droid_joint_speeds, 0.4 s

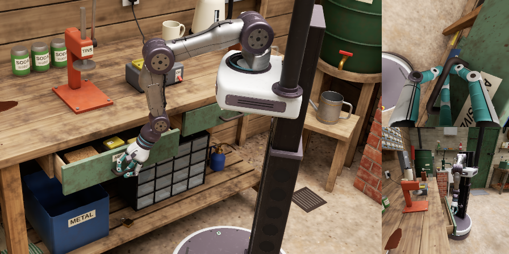R joints -20 98 94 -40 64, 420 133 746, 44 16 -88, 67 -71 20, 7, tips 0 -11 121, 11 6 122, -6 4 120. Torso joints 796. Camera 75 1545 1865, 8 -84 -54, -99 -15 8

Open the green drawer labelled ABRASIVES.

[-0.26, -0.16, -0.29, 1.15, 0.32, 1.00, 0.000, -0.001, 0.004, -0.006, -0.002, -0.002, 0.008, 0.003, 0.002, 0.000]
